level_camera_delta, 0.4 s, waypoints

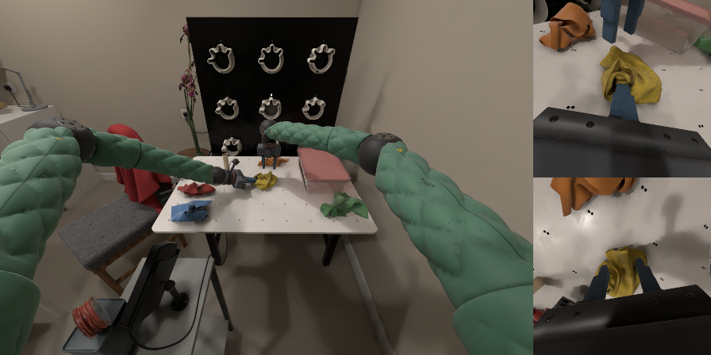R 14 562 849, 1 100 0, 99 -1 -13, 45. L -59 613 791, 82 42 38, 42 0 -91, 0. Base. Head 2 36. Camera 638, 0 60 80, 100 0 0

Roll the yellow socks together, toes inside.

R496539503500500501500 L499500500500500500501 E500500
